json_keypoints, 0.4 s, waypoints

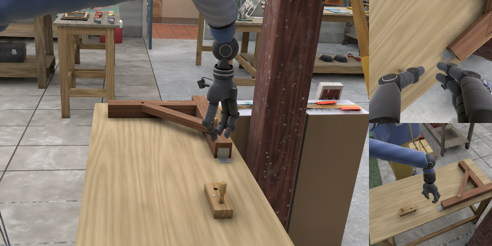R 811 -248 130, 2 0 -100, 92 39 2, 26, tips 0 -25 176, 15 24 178, -15 24 178. Base. Camera 133 -1279 644, 44 82 -37, 89 -45 6
{"arm": {"points": [808.6, -248.0, 250.2, 789.7, -256.8, 129.8, 832.5, -238.5, 130.7], "thumb": [0.0, -25.0, 176.1], "index": [15.2, 24.1, 178.0], "middle": [-15.2, 23.9, 177.7]}, "base": [0.0, 0.0, 0.000]}

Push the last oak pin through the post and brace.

{"arm": {"points": [739.8, -379.2, 250.4, 720.0, -390.0, 130.3, 761.4, -368.6, 130.6], "thumb": [0.0, -24.7, 176.1], "index": [15.2, 24.6, 177.9], "middle": [-15.2, 24.2, 177.8]}}
